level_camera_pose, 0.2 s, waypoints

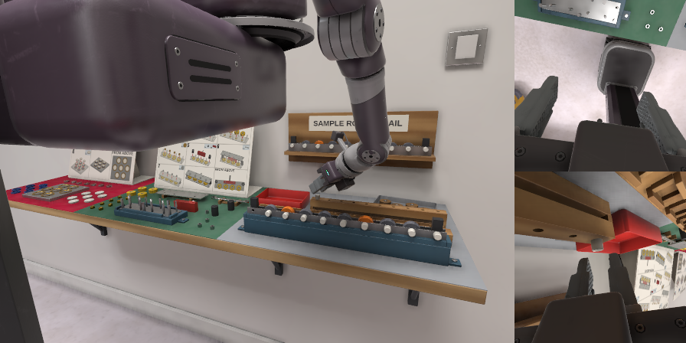R 165 244 787, -41 61 68, -86 0 -52, 22. L -305 15 715, 0 100 0, 91 0 -41, 94. Base. Camera 326, -1 24 97, 100 4 0
R541561447459561568414500448022 L424504429500600500591500459094 B500500500

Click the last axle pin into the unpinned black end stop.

R541561447460562568414499450022
